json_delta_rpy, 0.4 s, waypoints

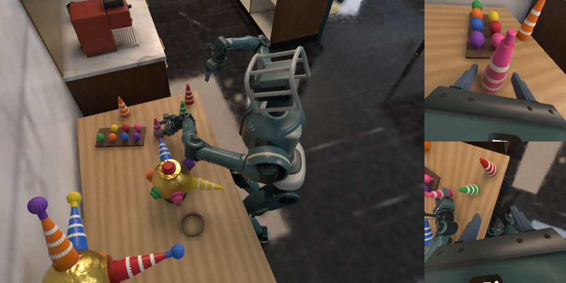R 337 -343 270, 25 -1 -97, -56 -82 -14, 66. L 607 -126 60, 84 -7 -54, -9 -100 -1, 74. Base. Camera 179 838 1334, 8 -58 -81, -99 -12 -1

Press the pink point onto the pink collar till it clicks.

{"right": {"position": {"x": 0.0, "y": -0.1, "z": -0.2}}, "left": {"position": {"x": 14.3, "y": -1.6, "z": -9.0}, "rotation": {"roll": -0.6, "pitch": -0.4, "yaw": 0.0}}}
